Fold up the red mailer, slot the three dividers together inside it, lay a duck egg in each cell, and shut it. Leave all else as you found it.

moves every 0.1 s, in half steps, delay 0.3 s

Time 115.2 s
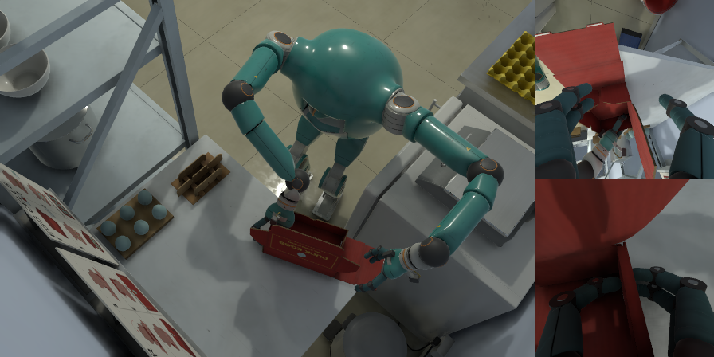C563 R510836362461567437413497550010t500487629i512515630m488514631e489766451 L583816337447585499457472414091t500557646i512449647m488450647e661772393

L531516512470484498500t500491496i500505493m500504493
L529520510470484498500t500491493i500503494m500503494
L528524508472484498500t500491491i500501497
Ri500499499 L524528504472484498500
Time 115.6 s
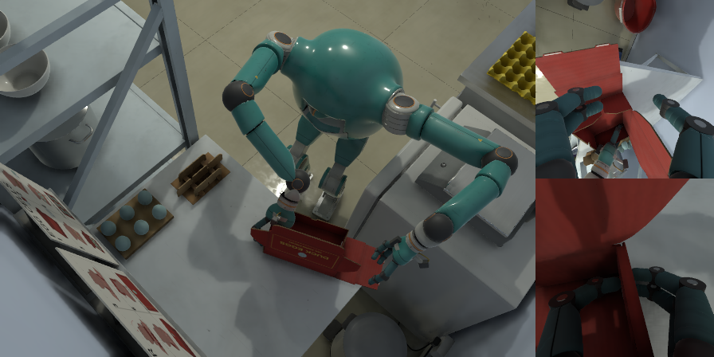C563 R510836362461567437413497550010t500487629i512514630m488513631e490766451 L591817340449582474468454418067t500548645i512464637m488463639e674774404

L522532501472484498500t500496494
Ri500499500 L520532501472484498500t500498498i500501500m500501500
L520532499474486498500t500500502i500502500m500502500
L520532497478490499500t500501501i500500501m500500501
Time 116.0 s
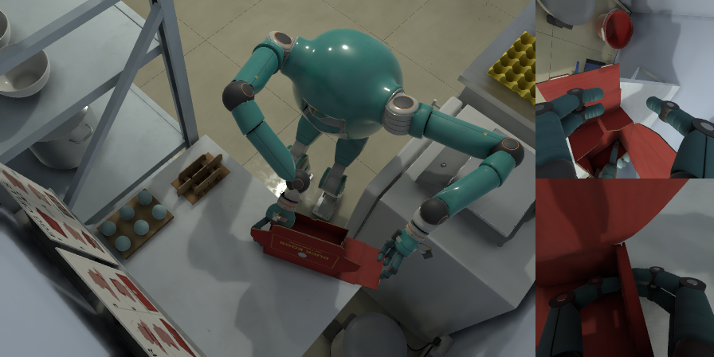C563 R510836362461567437413497550009t500487629i512514630m488513631e490766451 L596823341454574451476437426054t500537636i512466633m488466633e683776413

L516526497488494499500t500499498i500499500m500499500
L512518499496498500500i500499500
L506510498
Lt500500499
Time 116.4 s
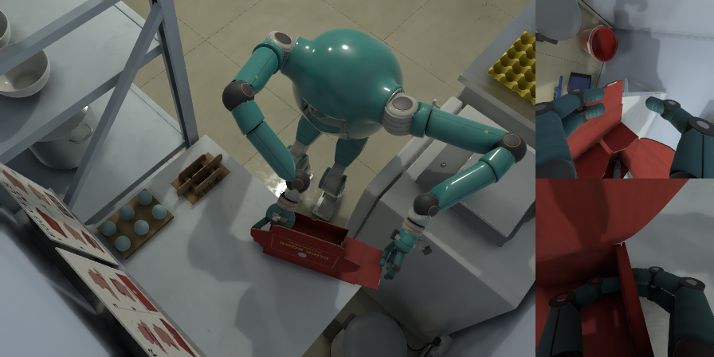C563 R510836362461567437413497550009t500487629i512514630m488513631e490766451 L601829341460565435482425436053t500536635i512467634m488467634e686777418

hold
Rm500497499
Rt500502499i500499500 L500498500
Rt500506497i500496498m500494497 L500492500
Rt500509494i500493496m500491495 L500486500e504508502
Rt500510494i500493496m500490494 L500488500
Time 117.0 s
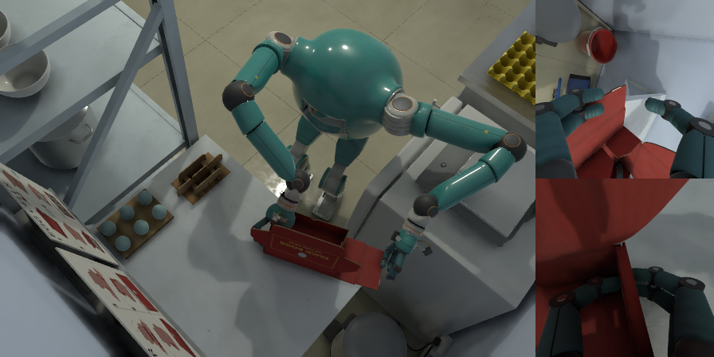C563 R510836362461567437413497550009t500487629i512513630m488513631e490766451 L602831340460564435482425437052t500535632i512466633m488466633e686777418

Rm500489495
R498500500500504500500
R498500500500508500500
R498500498500514500500 L498502494500502500500
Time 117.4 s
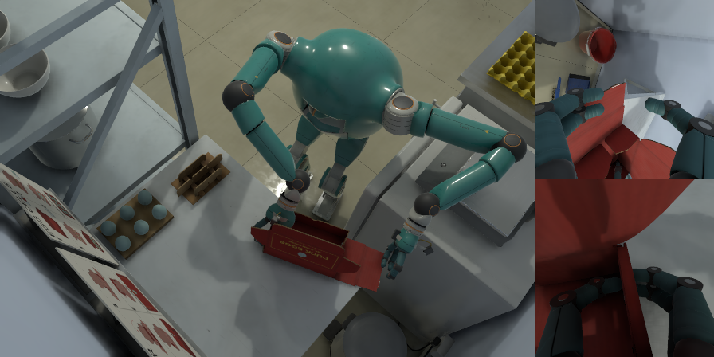C563 R510836362461567437413497550006t500489628i512511629m488512630e490766451 L602829340460564435482425437052t500535632i512466633m488466633e687778419

R496500498500518498500 L497504488
R494500496500520498500e525504490 L495504480500504500500
R494500498500520500500 L492504475500506500500
R496500498498520500500 L492506473500508500500
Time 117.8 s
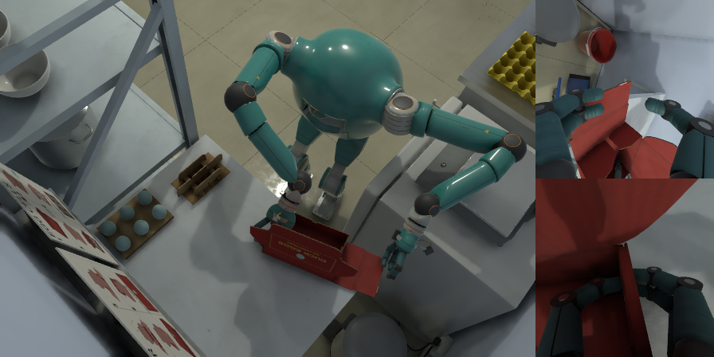C563 R510836362457567439416496555006t500489629i512511629m488512631e492766449 L602829340460564435482425437052t500535632i512466633m488466633e686778418

R496500498498520500500 L492506475500508500500
R496500498500516502500 L495506480
R498500498500510500500 L497504488500502500500
R500500500498504500500 L498502494
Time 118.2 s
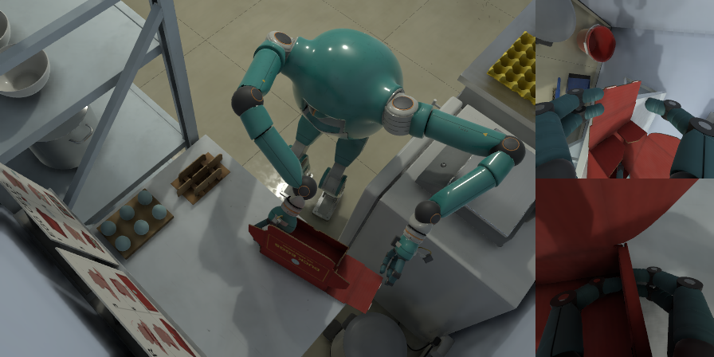C563 R509836361449567446425497567006t500489629i512511629m488512631e497768447 L600830335457564437479425438052t500535632i512466633m488466633e684777415

hold
R500500500
hold
L498502498500502500500
